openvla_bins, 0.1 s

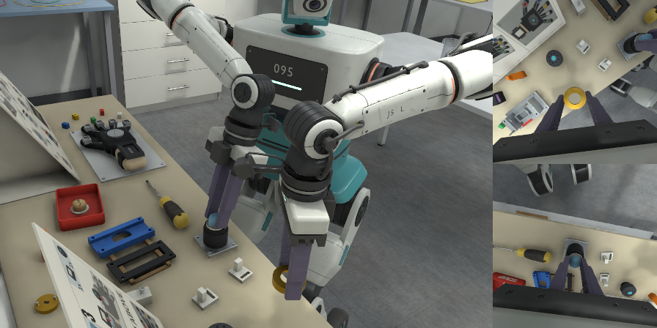R -58 104 881, -27 89 36, 58 45 -68, 27. L 69 178 708, -6 86 51, -7 -52 85, 53. Base. Camera 616, 7 -85 -52

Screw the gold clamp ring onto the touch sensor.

129 128 128 128 128 128 46 128 128 128 128 128 128 86 128 128 128
